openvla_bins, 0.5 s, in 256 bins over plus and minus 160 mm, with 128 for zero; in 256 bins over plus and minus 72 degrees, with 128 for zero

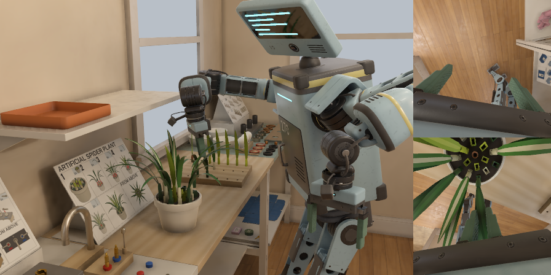R -17 54 1489, 16 95 27, -29 -22 93, 16. L 299 226 969, 3 97 22, -70 -14 70, 110. Base. Camera 686, -2 -97 -24

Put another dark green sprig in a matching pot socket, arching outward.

129 137 131 128 128 128 21 128 128 128 128 128 128 255 128 128 128
